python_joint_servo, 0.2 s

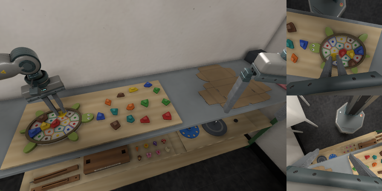R joints 103 52 -77 128 -68 103 -100, 439 -242 263, 0 0 -100, 0 100 0, 128. L joints 96 82 -100 123 -92 86 -93, 443 466 82, 1 1 -100, -71 70 0, 17. Torso joints 646. Base. Camera 134 17 574, 69 14 -71, 20 -98 0
right.servo_j([1.806, 0.907, -1.342, 2.242, -1.192, 1.797, -1.746])
right.gripper.move(0.128)
left.servo_j([1.677, 1.426, -1.745, 2.145, -1.610, 1.503, -1.629])
left.gripper.move(0.017)
torso.move(0.646)
base.move(0.000, 0.000, 0.000)

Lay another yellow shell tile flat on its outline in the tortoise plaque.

left.servo_j([1.655, 1.446, -1.750, 2.198, -1.620, 1.484, -1.614])
left.gripper.move(0.000)
